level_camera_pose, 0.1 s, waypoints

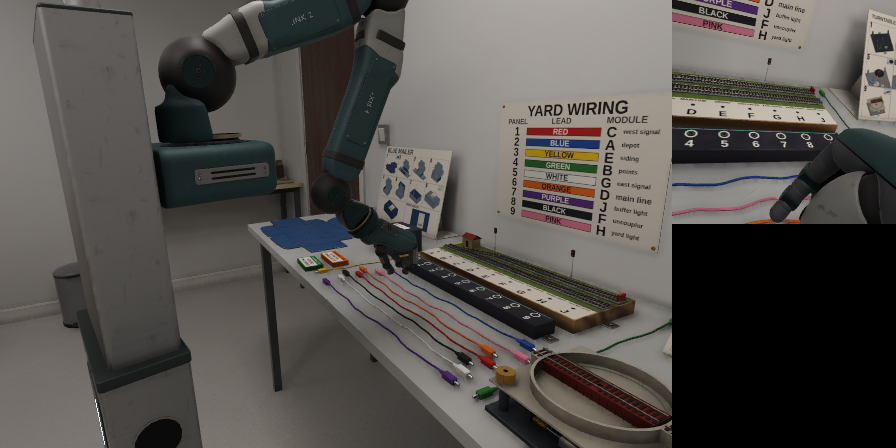R 117 310 833, 9 90 42, 98 0 -20, 6, tips 15 32 124, 16 61 125, 6 44 74. Base. Camera 417, -1 24 97, 100 4 0
R529577458509590542598500480006t500500500i500500500m500500500 B500500500

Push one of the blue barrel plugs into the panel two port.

R530578463509590542598500480006t501500500
